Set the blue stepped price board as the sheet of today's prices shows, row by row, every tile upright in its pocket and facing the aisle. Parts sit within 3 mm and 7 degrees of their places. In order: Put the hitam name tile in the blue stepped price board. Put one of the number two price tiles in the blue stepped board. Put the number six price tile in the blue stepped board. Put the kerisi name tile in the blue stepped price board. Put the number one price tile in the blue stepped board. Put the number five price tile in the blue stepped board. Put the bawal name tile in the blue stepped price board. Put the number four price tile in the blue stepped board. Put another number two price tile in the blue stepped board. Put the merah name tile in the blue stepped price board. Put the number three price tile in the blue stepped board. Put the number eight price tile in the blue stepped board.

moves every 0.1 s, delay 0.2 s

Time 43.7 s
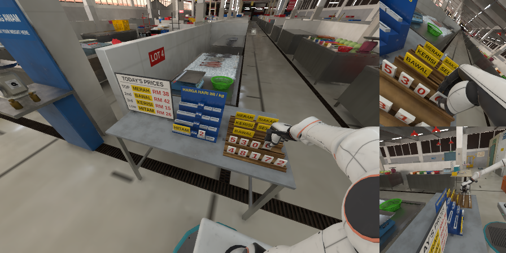C542 R614633369503600507531492595004t521555676i534579678m509580678r486557588l470557579e552531253 E520542

R458477502503500499500r500501496l500501497
R450488503504500499500
R445495504504500499500r500501497l500501497
R446499506504499499500
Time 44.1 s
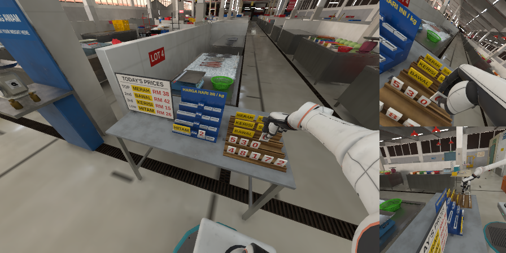C542 R602619370505599510532489594004t521555676i533579678m509580677r486558584l469558575e546530243 E520542

R450503508504499500500t501512496r500502498
R451506510504500500500
R454507512503500500500
R457509513503499500500r499502499
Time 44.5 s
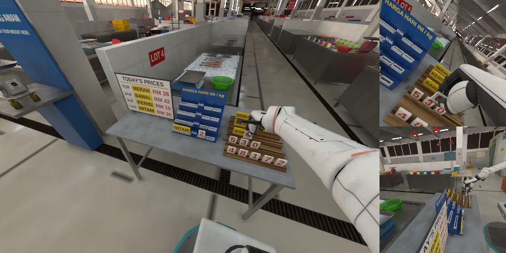C542 R579618373507598517531482593004t521555676i533579678m509580677r486559580l469559573e544531234 E520542

R457511515504499500500
R458513516504500500500
R457515518504500500500
R455517520504500500500
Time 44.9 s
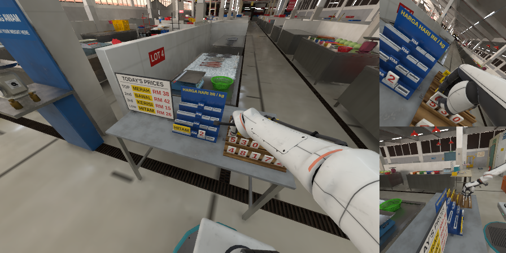C542 R560622379509597522530476592004t521555676i533579678m509580677r486561579l469560572e547531236 E520542

R458518519504500500500
R466519516503500500500
R476519513503499500500
R488516508
